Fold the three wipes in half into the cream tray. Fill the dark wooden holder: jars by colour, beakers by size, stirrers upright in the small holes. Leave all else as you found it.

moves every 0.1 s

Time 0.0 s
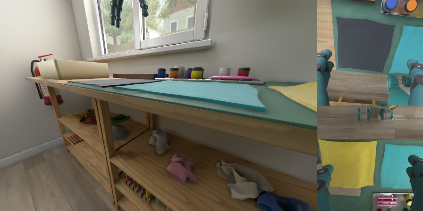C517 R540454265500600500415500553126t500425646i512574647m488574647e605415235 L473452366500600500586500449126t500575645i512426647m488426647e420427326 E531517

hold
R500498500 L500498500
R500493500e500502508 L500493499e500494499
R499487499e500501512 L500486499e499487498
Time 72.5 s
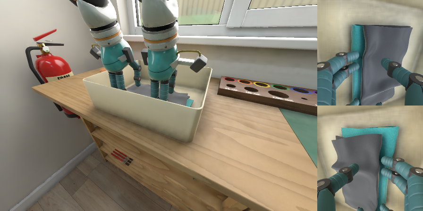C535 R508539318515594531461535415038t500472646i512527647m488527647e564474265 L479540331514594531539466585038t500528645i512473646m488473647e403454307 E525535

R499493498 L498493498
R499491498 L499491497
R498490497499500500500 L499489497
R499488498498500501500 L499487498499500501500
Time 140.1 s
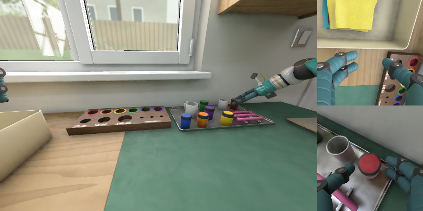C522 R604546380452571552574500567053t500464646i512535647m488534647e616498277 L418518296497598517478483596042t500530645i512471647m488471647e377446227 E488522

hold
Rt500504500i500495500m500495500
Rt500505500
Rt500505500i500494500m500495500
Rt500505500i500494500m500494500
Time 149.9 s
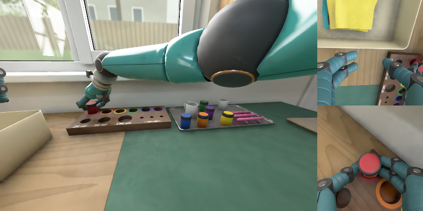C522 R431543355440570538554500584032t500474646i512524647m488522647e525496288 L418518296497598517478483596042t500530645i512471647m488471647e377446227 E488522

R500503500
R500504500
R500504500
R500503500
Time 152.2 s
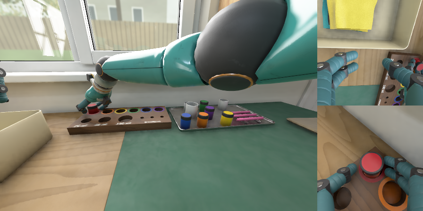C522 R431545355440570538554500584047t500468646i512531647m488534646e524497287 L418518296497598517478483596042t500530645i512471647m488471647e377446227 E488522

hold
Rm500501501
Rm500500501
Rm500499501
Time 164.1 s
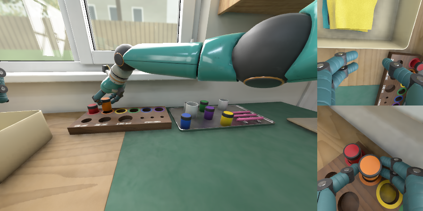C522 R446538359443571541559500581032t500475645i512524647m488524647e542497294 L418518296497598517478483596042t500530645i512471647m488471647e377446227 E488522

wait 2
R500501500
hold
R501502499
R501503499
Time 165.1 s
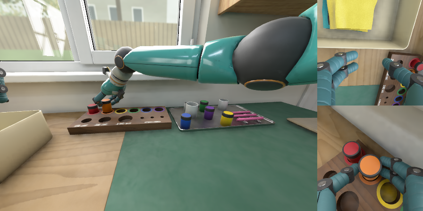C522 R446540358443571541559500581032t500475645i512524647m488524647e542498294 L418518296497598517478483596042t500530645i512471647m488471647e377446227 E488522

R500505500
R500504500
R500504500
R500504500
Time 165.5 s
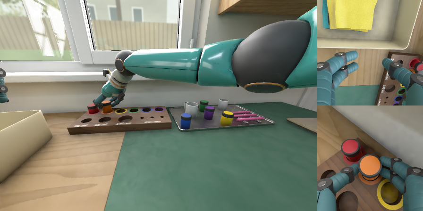C522 R446542358443571541559500581032t500475645i512524647m488524647e542499293 L418518296497598517478483596042t500530645i512471647m488471647e377446227 E488522

R500504500
R500504500
R500504500
R500503500
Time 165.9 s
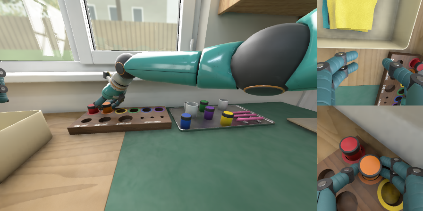C522 R446544358443571541559500581032t500475645i512524647m488524647e541500293 L418518296497598517478483596042t500530645i512471647m488471647e377446227 E488522

R500502500
hold
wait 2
Rt500505499i500496499m500496499
Rt500499500i500499500m500499500
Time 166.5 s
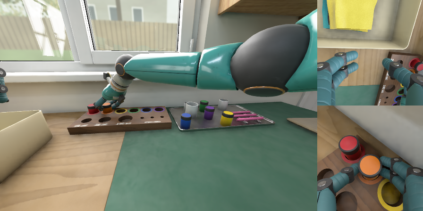C522 R446545358443571541559500581032t500475645i512524647m488524647e541500293 L418518296497598517478483596042t500530645i512471647m488471647e377446227 E488522

Rt500498500i500502500m500502500
Rt500497500i500503500m500503500
Rt500497500i500504500m500504500
Rt500496500i500506500m500506500
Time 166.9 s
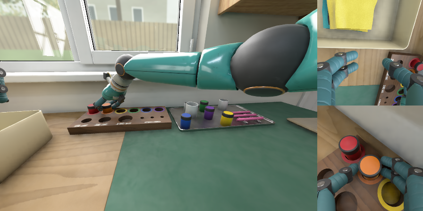C522 R446544358443571541559500581038t500471646i512527647m488526647e541500293 L418518296497598517478483596042t500530645i512471647m488471647e377446227 E488522

Rt500497500i500504500m500504500
hold
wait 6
R500499500
R500497500
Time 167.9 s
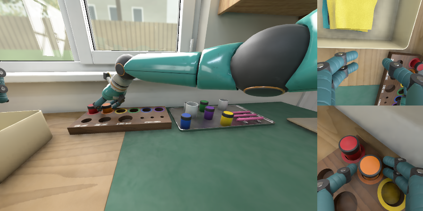C522 R446544358443571541559500581045t500468646i512530647m488530647e541500293 L418518296497598517478483596042t500530645i512471647m488471647e377446227 E488522

R500494500
R500491500
R500488500
R500486500
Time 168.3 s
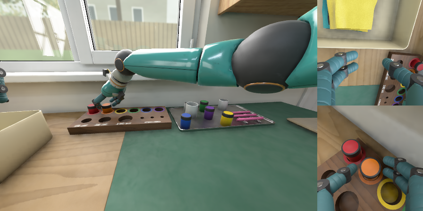C522 R446541358443571541559500581045t500468646i512530647m488530647e542499293 L418518296497598517478483596042t500530645i512471647m488471647e377446227 E488522

R500486500
R501486500e504491505
R504487499
R508488497
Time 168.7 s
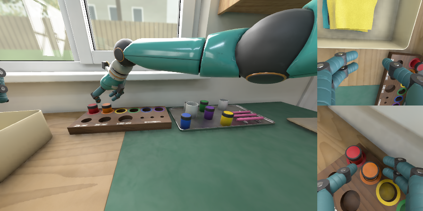C522 R447534358443571542559500581045t500468646i512530647m488530647e544496295 L418518296497598517478483596042t500530645i512471647m488471647e377446227 E488522

R514490495
R519492494500501500500
R524494493
R528495492499501500500
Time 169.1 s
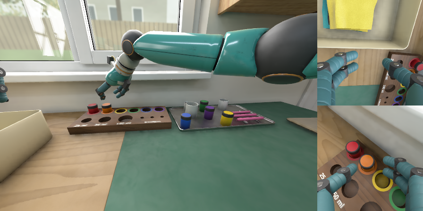C522 R453531356443571542559500581045t500468646i512530647m488530647e553497297 L418518296497598517478483596042t500530645i512471647m488471647e377446227 E488522

R533496493499502500500
R536498493
R539499493500501500500e540503498
R542499494500502500500e542501496
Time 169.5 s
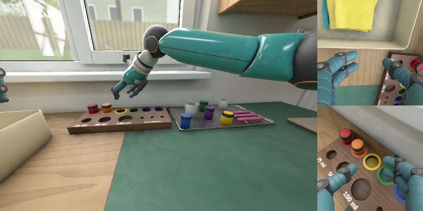C522 R470529352444571543561500579045t500468646i512530647m488530647e570499297 L418518296497598517478483596042t500530645i512471647m488471647e377446227 E488522

R544500495500502500500e542501493
R544500495500502500500e541501490
R544501495499503500500e540500488
R545501496499503500500e540498487
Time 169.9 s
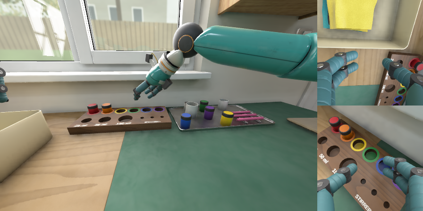C522 R490529350446571546565500576045t500468646i512530647m488530647e588499292 L418518296497598517478482596042t500530645i512471647m488471647e377446227 E488522

R545501496500502500500e540496485
R545500495500502500500
R545499495500502500500
R544501495499502500500
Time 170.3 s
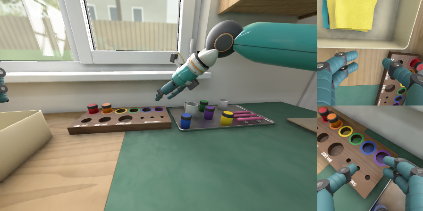C522 R510529348447571548567500574045t500468646i512530647m488530647e605497285 L418518296497598517478482596042t500530645i512471647m488471647e377446227 E488522

R544501495500503500500
R545500495500503500500
R545500495500502500500
R545500496500502500500e531480475
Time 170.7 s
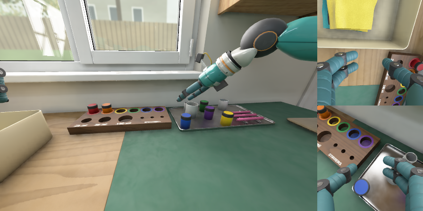C522 R529529345449570550570500572045t500468646i512530647m488530647e620493274 L418518296497598517478483596042t500530645i512471647m488471647e377446227 E488522

R544501496499502500500
R543501496499502500500
R540502495500502500500
R536503495500502500500
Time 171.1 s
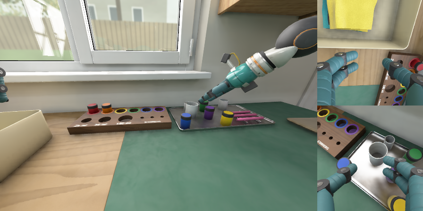C522 R548530343451571551572500569045t500468646i512530647m488530647e632483263 L418518296497598517478483596042t500530645i512471647m488471647e377446227 E488522

R533504496500502500500
R530504497
R527505497500501500500
R525505497
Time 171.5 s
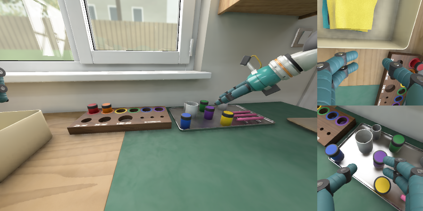C522 R561531342452571552573500568045t500468646i512530647m488530647e637477255 L418518296497598517478483596042t500530645i512471647m488471647e377446227 E488522

R521505497500501500500
R517504498
R512503498
R507501499
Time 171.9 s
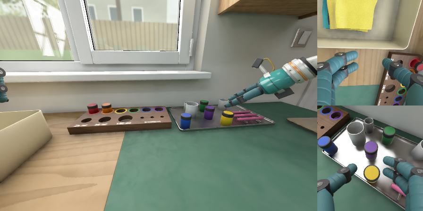C522 R569533341452571552574500567045t500468646i512530647m488530647e639473251 L418518296497598517478483596042t500530645i512471647m488471647e377446227 E488522

R503501500
hold
hold
R499501500
R499503500
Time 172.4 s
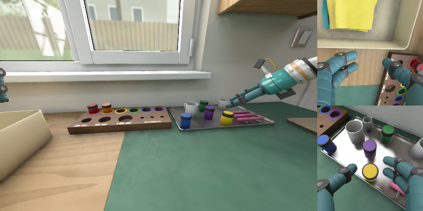C522 R570533341452571552574500567045t500468646i512530647m488530647e639472251 L418518296497598517478483596042t500530645i512471647m488471647e377446227 E488522

R499506500
R499509500
R499511500
R499512500
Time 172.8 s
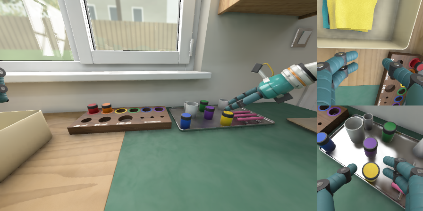C522 R569537341452571552574500567045t500468646i512530647m488530647e639475252 L418518296497598517478483596042t500530645i512471647m488471647e377446227 E488522

R499512501
R499511500
R500511500
R500511500
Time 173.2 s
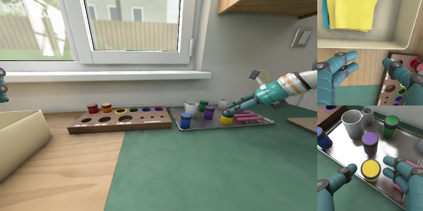C522 R569542341452571552574500567045t500468646i512530647m488530647e638479252 L418518296497598517478483596042t500530645i512471647m488471647e377446227 E488522

R500510500
R500509500
R500506500e499500502
R500504500
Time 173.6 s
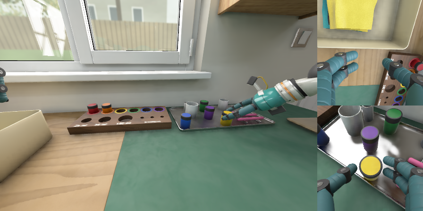C522 R569546341452571552574500567045t500468646i512530647m488530647e638481253 L418518296497598517478483596042t500530645i512471647m488471647e377446227 E488522

hold
hold
hold
Rt500504500i500495500m500495500
Rt500505500i500494500m500494500
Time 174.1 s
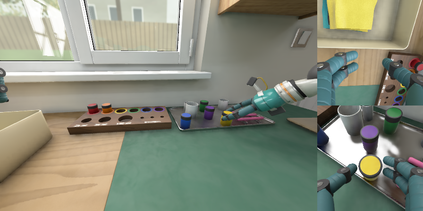C522 R569546341452571552574500567044t500469646i512530647m488530647e638481253 L418518296497598517478483596042t500530645i512471647m488471647e377446227 E488522

Rt500505500
Rt500505500i500494500m500494500
Rt500501500i500494500m500494500
Ri500498499m500498499
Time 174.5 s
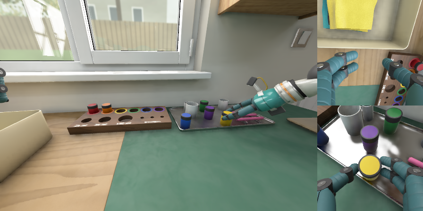C522 R569546341452571552574500567034t500473646i512524647m488524647e638481253 L418518296497598517478483596042t500530645i512471647m488471647e377446227 E488522

Rt500505498i500497498m500497498
Rt500510497i500495498m500496498
Rt500511497i500494498m500494498
hold
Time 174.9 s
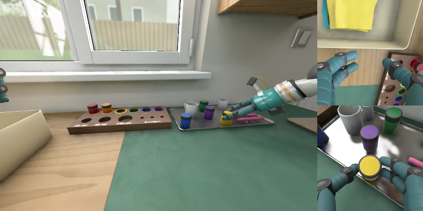C522 R569546341452571552574500567033t500474645i512524647m488524646e638481253 L418518296497598517478483596042t500530645i512471647m488471647e377446227 E488522

hold
hold
Rm500493499
hold
hold
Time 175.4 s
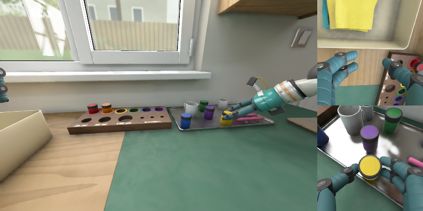C522 R569546341452571552574500567033t500474645i512524647m488524647e638481253 L418518296497598517478483596042t500530645i512471647m488471647e377446227 E488522

R500498500
R500495500
R500491500
R500488500
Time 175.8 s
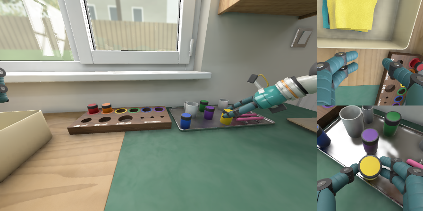C522 R569543341452571552574500567033t500474645i512524647m488524647e638479253 L418518296497598517478483596042t500530645i512471647m488471647e377446227 E488522

R501483500
R500480500
R499479500
R497480501
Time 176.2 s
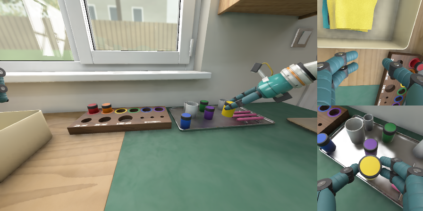C522 R569535341452571552574500567033t500474645i512524647m488524647e639474252 L418518296497598517478483596042t500530645i512471647m488471647e377446227 E488522

R493482501
R487484502
R480487503500499500500
R474490504
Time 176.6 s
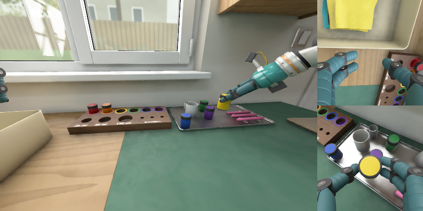C522 R562528342452571552573500568033t500474645i512524647m488524647e637474254 L418518296497598517478483596042t500530645i512471647m488471647e377446227 E488522

R470492504500498500500
R467494504
R465496504500498500500
R463497504500498500500
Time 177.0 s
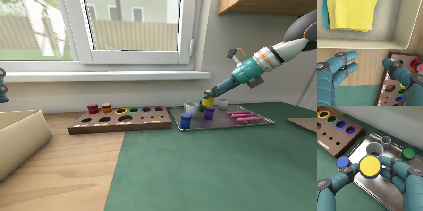C522 R547526344450571550572500570033t500474645i512524647m488524647e632481263 L418518296497598517478483596042t500530645i512471647m488471647e377446227 E488522

R460498504500497500500
R458500504500497500500
R457501504500497500500
R456501503500497500500e472513525
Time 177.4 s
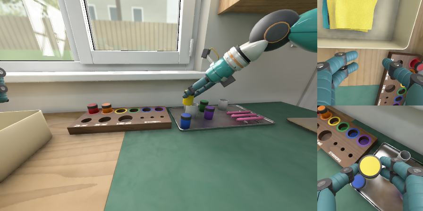C522 R529526346448571548568500573033t500474645i512524647m488524647e622490274 L418518296497598517478483596042t500530645i512471647m488471647e377446227 E488522

R456501503500497500500
R457502503501496500500
R458504504500497500500
R459503505500497500500
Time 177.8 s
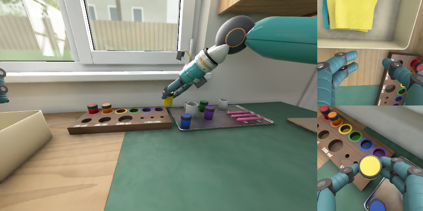C522 R510528347446571545565500576033t500474645i512524647m488524647e608495284 L418518296497598517478483596042t500530645i512471647m488471647e377446227 E488522

R460503506500497500500
R461504507501498500500
R462506507501498500500
R463506507500498500500e467503513
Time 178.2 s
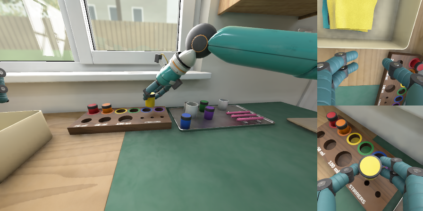C522 R493530350445571544562500579033t500474645i512524647m488524647e593499291 L418518296497598517478483596042t500530645i512471647m488471647e377446227 E488522

R463506508500498500500e467501512
R463506508e466501510
R464505508500498500500
R465505507
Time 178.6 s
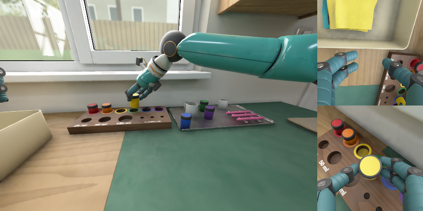C522 R477532354444571542560500580033t500474645i512524647m488524647e577499296 L418518296497598517478483596042t500530645i512471647m488471647e377446227 E488522

R469506507500499501500
R473506507501499501500
R479506507501499500500
R483506507
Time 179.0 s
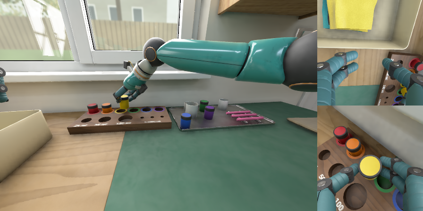C522 R465535357443571541558500581033t500474645i512524647m488524647e565500296 L418518296497598517478483596042t500530645i512471647m488471647e377446227 E488522

R487505506
R490505506m500492498
R493505505
R494504504
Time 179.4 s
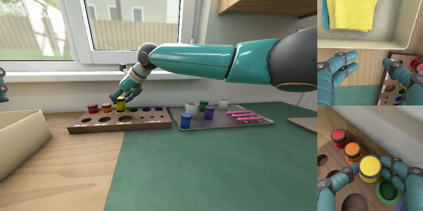C522 R461537359443571541558500581033t500474645i512524647m488524647e558500296 L418518296497598517478483596042t500530645i512471647m488471647e377446227 E488522

R496502503
R497501502
hold
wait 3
R500501500
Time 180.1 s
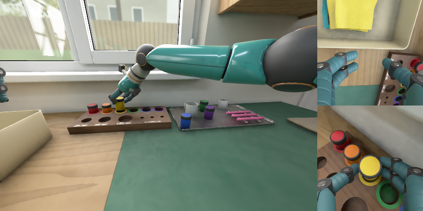C522 R460538360443571541558500581033t500474645i512524647m488524647e557500296 L418518296497598517478483596042t500530645i512471647m488471647e377446227 E488522

R501502499
R501503499
R501503499
R500502499
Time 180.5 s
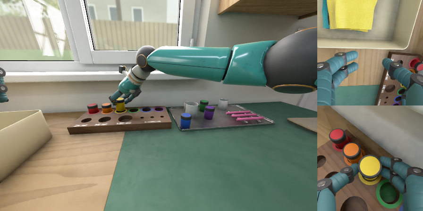C522 R460539360443571541559500581033t500474645i512524647m488524647e557500296 L418518296497598517478483596042t500530645i512471647m488471647e377446227 E488522

R500502499
R500503500
R500504500
R500504500
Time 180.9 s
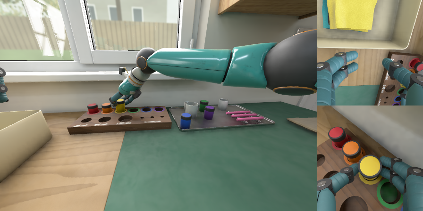C522 R460540360443571541559500581033t500474645i512524647m488524647e557501296 L418518296497598517478483596042t500530645i512471647m488471647e377446227 E488522

R500504500
R500504500
R500504500
R500504500
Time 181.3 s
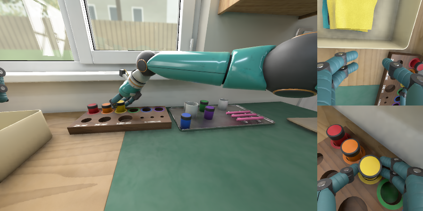C522 R460542360443571541559500581033t500474645i512524647m488524647e557502295 L418518296497598517478483596042t500530645i512471647m488471647e377446227 E488522

R500504500
R500504499
R500504499
hold
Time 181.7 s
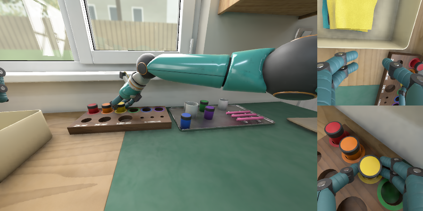C522 R461544360443571541559500581033t500474645i512524647m488524647e557503295 L418518296497598517478483596042t500530645i512471647m488471647e377446227 E488522

R500501500
hold
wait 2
R500500500t500504499i500497500m500496499
Rt500499500i500499500m500499500
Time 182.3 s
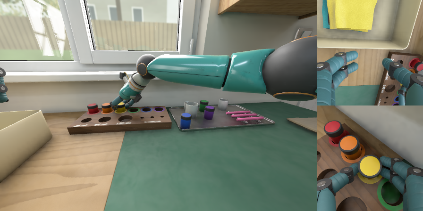C522 R461544360443571541559500581033t500474645i512524647m488524647e557503295 L418518296497598517478483596042t500530645i512471647m488471647e377446227 E488522

Rt500498500i500502500m500502500
Rt500497500i500503500m500503500
Rt500497500i500504500m500504500
Rt500496500i500505500m500506500
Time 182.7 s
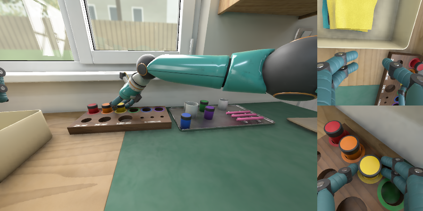C522 R460544360443571541559500581040t500470645i512527647m488527647e557503295 L418518296497598517478483596042t500530645i512471647m488471647e377446227 E488522

Rt500498500m500504500
hold
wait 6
R500499500
R500497500
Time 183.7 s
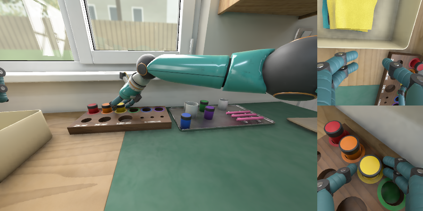C522 R461544360443571541559500581045t500469645i512530647m488530647e557503295 L418518296497598517478483596042t500530645i512471647m488471647e377446227 E488522

R500494500
R500491500
R500489500e501491503
R500487500
